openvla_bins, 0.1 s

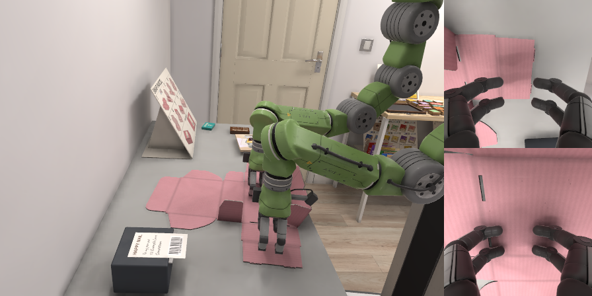R 110 140 1052, -7 92 39, -5 39 -92, 44, tips 19 -30 131, 18 30 130, -18 30 131, -18 -30 130. L 109 214 761, -6 91 41, -10 41 -91, 44, tips 18 30 131, 18 -30 130, -18 -30 131, -18 30 131. Base. Camera 543, 6 -91 -40

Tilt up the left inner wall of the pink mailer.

128 128 128 128 128 128 112 128 128 128 128 128 128 128 128 128 128 128 128 129 138 129 132 128 128 88 128 128 128 128 128 128 128 128 128 128 128 128 128 128 128
